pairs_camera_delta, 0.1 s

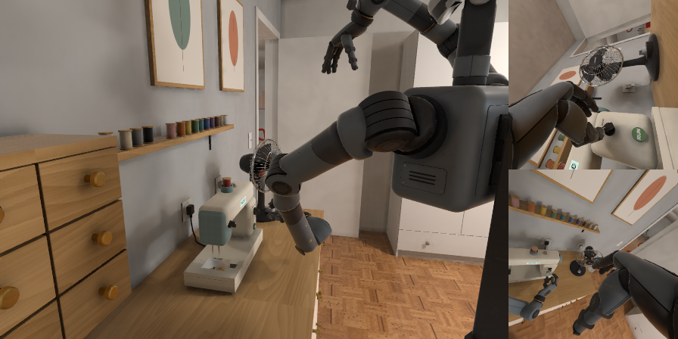R 272 -323 999, 0 98 22, -51 -18 84, 96, tips 17 -13 122, 29 106 124, 6 107 125, -18 107 121. L 70 160 1228, -92 9 38, -20 73 -65, 31, tips 17 -23 123, 26 -70 125, 6 -70 124, -13 -40 67. Camera 585, -1 -98 -22

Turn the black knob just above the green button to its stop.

R: position x=+0 y=+0 z=+0 | L: position x=-5 y=+1 z=+2 rotation rx=+0.0 ry=+0.0 rz=-0.1 grip=+1 thumb thumb_x=+0 thumb_y=+0 thumb_z=+0 index index_x=+0 index_y=+0 index_z=+0 ring ring_x=+0 ring_y=+0 ring_z=+0
